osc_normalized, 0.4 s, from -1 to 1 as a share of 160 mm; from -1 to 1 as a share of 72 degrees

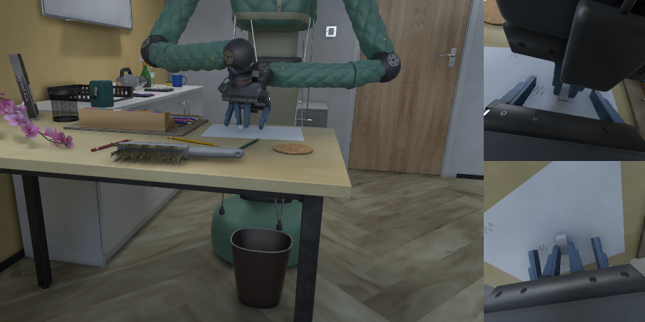R 638 -3 768, -24 4 -97, -18 -98 0, 16. L 636 -2 764, 72 -13 -68, -18 -98 0, 104. Base. Camera 1739 190 958, -95 -17 -27, -18 98 2

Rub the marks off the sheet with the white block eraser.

[-0.003, -0.003, -0.004, 0.000, 0.000, 0.000, 1.00, -0.003, -0.010, 0.003, 0.000, 0.000, 0.000, -0.89, 0.000, 0.000, 0.000]
